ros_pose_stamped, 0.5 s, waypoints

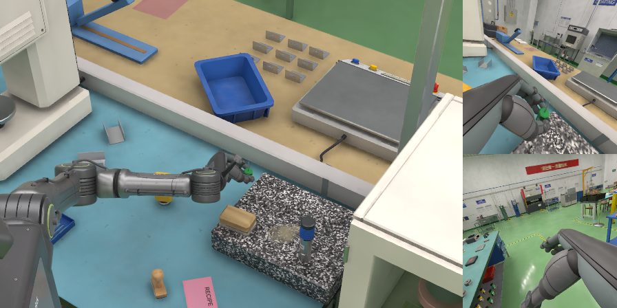R 597 -508 390, 76 11 -64, 25 -96 14, 114, tips 18 -13 147, 25 124 148, 5 125 149, -15 125 145, -33 123 122. L 527 777 140, 67 34 -66, 45 -90 0, 20, tips 18 -34 148, 28 -72 149, 7 -72 148, -12 -50 68, -26 -49 62. Camera 476 -764 1629, 1 74 -68, 100 -1 -1
right_pose: {position: {x: 0.5973, y: -0.5076, z: 0.3895}, orientation: {x: 0.893, y: 0.144, z: 0.426, w: 0.009}}
right_gripper: {position: 0.1142}
right_thumb: {thumb_x: 0.0178, thumb_y: -0.0126, thumb_z: 0.1470}
right_index: {index_x: 0.0251, index_y: 0.1241, index_z: 0.1484}
right_middle: {middle_x: 0.0047, middle_y: 0.1246, middle_z: 0.1491}
right_ring: {ring_x: -0.0149, ring_y: 0.1251, ring_z: 0.1447}
right_little: {little_x: -0.0334, little_y: 0.1230, little_z: 0.1224}
left_pose: {position: {x: 0.5267, y: 0.7769, z: 0.1404}, orientation: {x: -0.888, y: -0.208, z: -0.398, w: 0.096}}
left_gripper: {position: 0.0203}
left_thumb: {thumb_x: 0.0180, thumb_y: -0.0340, thumb_z: 0.1479}
left_index: {index_x: 0.0284, index_y: -0.0721, index_z: 0.1488}
left_middle: {middle_x: 0.0074, middle_y: -0.0721, middle_z: 0.1484}
left_ring: {ring_x: -0.0119, ring_y: -0.0504, ring_z: 0.0685}
left_little: {little_x: -0.0261, little_y: -0.0492, little_z: 0.0620}

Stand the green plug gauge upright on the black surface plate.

right_pose: {position: {x: 0.5970, y: -0.5074, z: 0.3898}, orientation: {x: 0.893, y: 0.144, z: 0.426, w: 0.008}}
left_pose: {position: {x: 0.5952, y: 0.7797, z: 0.1088}, orientation: {x: -0.906, y: -0.104, z: -0.408, w: 0.050}}
left_gripper: {position: 0.0057}
left_thumb: {thumb_x: 0.0181, thumb_y: -0.0410, thumb_z: 0.1459}
left_index: {index_x: 0.0281, index_y: -0.0688, index_z: 0.1478}
left_middle: {middle_x: 0.0073, middle_y: -0.0699, middle_z: 0.1477}
left_ring: {ring_x: -0.0120, ring_y: -0.0506, ring_z: 0.0684}
left_little: {little_x: -0.0257, little_y: -0.0492, little_z: 0.0619}
